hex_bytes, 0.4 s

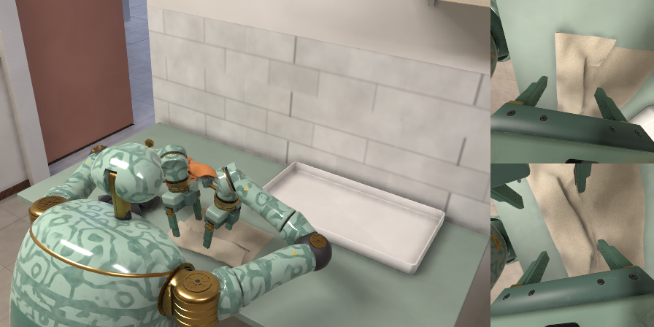R -56 907 1154, -17 98 11, 57 0 82, 94. L -150 907 1199, 16 98 -11, 57 0 82, 91. Base. Camera 972, 1 50 87, 100 -2 0

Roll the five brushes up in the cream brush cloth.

7B68149537FF80081B24E8447F995E800800800364800800800
